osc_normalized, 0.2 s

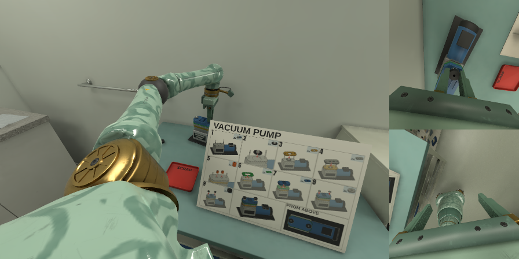R 448 -157 1024, 0 0 -100, 0 -100 0, 110. L 442 647 997, 0 1 -100, -69 -72 0, 22. Base. Head 67 33. Camera 118 82 1351, 33 77 -55, 92 -39 0

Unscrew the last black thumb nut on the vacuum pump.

[0.000, 0.000, 0.000, 0.000, 0.000, 0.000, -1.00, 0.000, 0.000, 0.000, -0.001, -0.001, -0.030, 0.34, 0.000, 0.000, 0.000, 0.000, 0.000]
